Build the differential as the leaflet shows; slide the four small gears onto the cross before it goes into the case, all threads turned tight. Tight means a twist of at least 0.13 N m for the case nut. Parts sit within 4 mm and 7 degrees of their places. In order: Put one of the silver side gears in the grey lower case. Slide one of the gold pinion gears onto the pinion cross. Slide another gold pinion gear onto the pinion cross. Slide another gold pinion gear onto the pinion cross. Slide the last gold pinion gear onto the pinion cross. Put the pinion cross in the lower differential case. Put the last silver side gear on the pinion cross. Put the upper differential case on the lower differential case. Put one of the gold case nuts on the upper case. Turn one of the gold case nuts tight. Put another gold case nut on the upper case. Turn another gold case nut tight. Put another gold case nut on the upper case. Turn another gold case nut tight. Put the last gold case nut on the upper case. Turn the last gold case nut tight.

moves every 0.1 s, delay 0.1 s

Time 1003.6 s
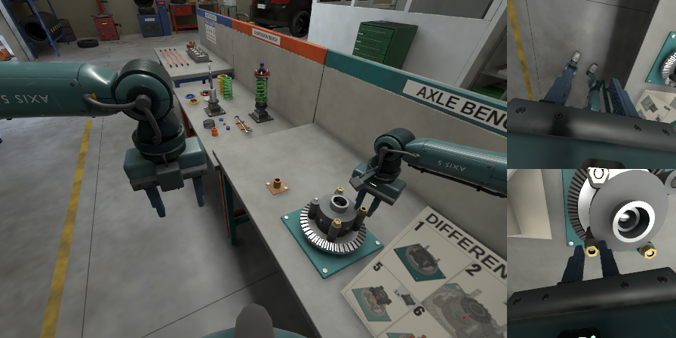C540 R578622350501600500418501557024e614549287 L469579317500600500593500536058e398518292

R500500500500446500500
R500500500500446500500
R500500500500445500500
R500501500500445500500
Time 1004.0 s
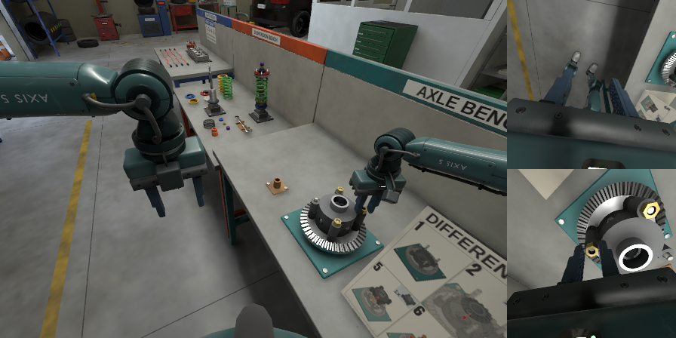C540 R578622350501600500402501478024e614548287 L469579317500600500593500536058e398518292

R500501500500445500500
R500500500500445500500
R500500500500445500500
R500500500500446500500
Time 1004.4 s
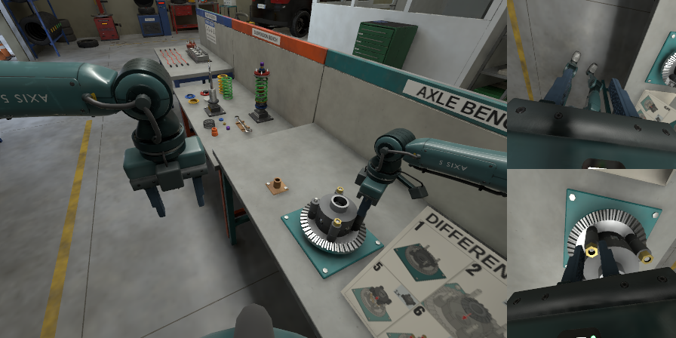C540 R578622350500600500443501418024e614548287 L469579317500600500593500536058e398518292

R500500500500446500500e499496502
R500500500500445500500
R499500500500445500500
R500500500499445500500
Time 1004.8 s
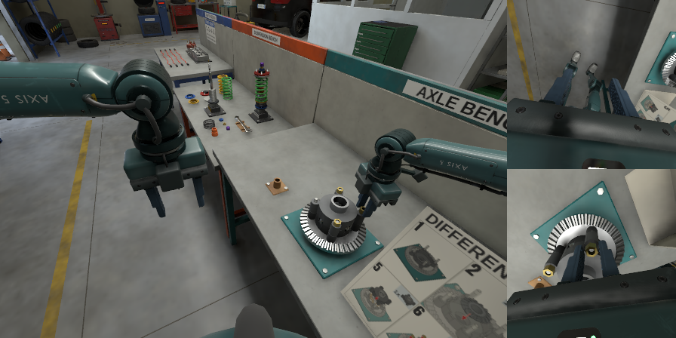C540 R578622350500600501532501405024e615548287 L469579317500600500593500536058e398518292

R500500500499445500500
R500500500500446500500
R500500500500449500476
R500500500500468500500
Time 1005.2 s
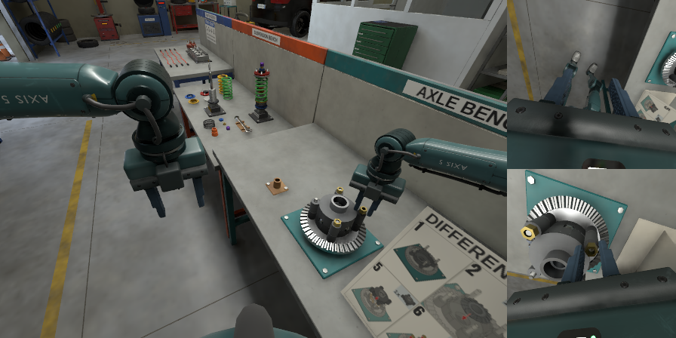C540 R578622350500600500591500458024e614548287 L469579317500600500593500536058e398518292

hold
hold
hold
hold
